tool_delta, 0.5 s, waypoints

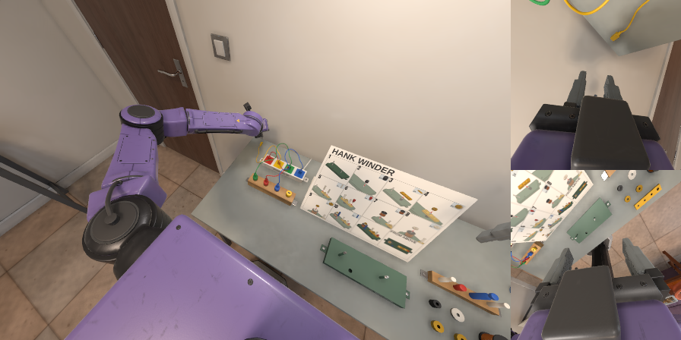R 455 327 33, 0 100 0, 48 0 -88, 94. L 28 571 637, 22 71 67, -95 30 -1, 36. Base. Camera 711, 0 82 57, 100 0 0

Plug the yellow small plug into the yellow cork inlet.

R500500500 L536523580504498555500 B500500500
